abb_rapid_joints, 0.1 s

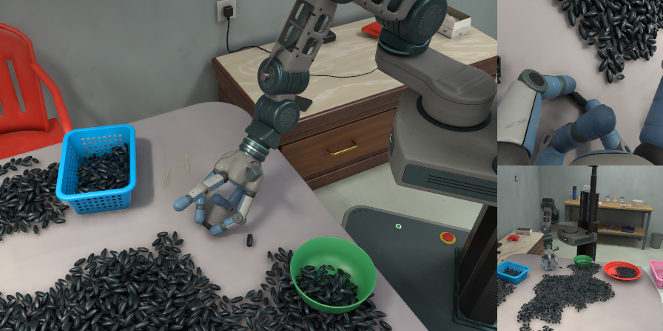R joints 35 -86 51 109 -13 -29 74, 492 371 716, 32 69 -64, 91 -42 0, 25, tips 0 -20 158, 124 0 138, 0 23 158, 24 0 99. Torso joints 494. Camera 207 971 1488, 23 -69 -68, -95 -32 0
MoveAbsJ [34.9,-85.6,51.3,109.5,-12.6,-29.2,74.1], vmax, fine, tool0;
g_MoveTo 24.7;
Set_thumb [0.0,-20.4,158.0];
Set_index [124.0,0.0,137.8];
Set_middle [0.0,23.3,157.9];
Set_ring [24.0,0.0,98.9];
Set_torso [493.9];

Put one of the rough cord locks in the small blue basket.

g_MoveTo 8.2;
Set_thumb [0.0,-16.2,157.1];
Set_index [124.3,0.0,137.5];
Set_middle [0.0,19.0,157.4];
Set_ring [24.1,0.0,98.6];
